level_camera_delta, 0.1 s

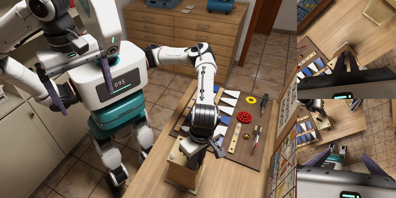R -200 372 403, 0 100 0, -83 0 -56, 128. L 121 674 354, 1 100 0, -84 1 -54, 18. Base. Camera 888, -5 69 72, 100 8 0

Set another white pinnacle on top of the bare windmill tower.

R500500500 L500505500500500500482 B500500500
